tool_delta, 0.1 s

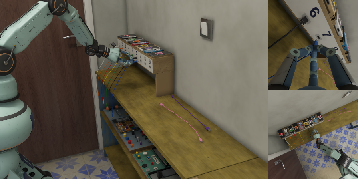R -47 519 1747, 86 45 25, 45 -42 -79, 0, tips 0 -7 148, 6 3 146, -7 5 148. Base. Camera 1460, -2 37 93, 100 5 0

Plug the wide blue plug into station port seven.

R500501501t500507496i493497496m509493495 B500500500
